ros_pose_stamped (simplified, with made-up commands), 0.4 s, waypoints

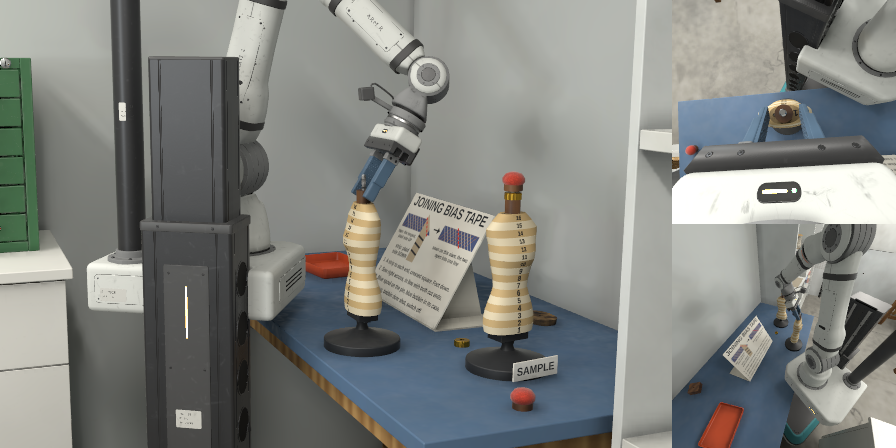R -80 -282 275, -28 45 -85, 85 53 0, 43. Base. Camera -1707 -550 495, 97 19 -17, 19 -98 1
pose: {position: {x: -0.0799, y: -0.2819, z: 0.2754}, orientation: {x: -0.464, y: -0.842, z: -0.132, w: 0.241}}
gripper: {position: 0.0427}
base: {forward: 0.0000, left: 0.0000, turn_left: 0.000}

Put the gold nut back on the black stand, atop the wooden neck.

pose: {position: {x: -0.0684, y: -0.3077, z: 0.2870}, orientation: {x: -0.427, y: -0.868, z: -0.113, w: 0.224}}
base: {forward: 0.0002, left: -0.0001, turn_left: 0.000}
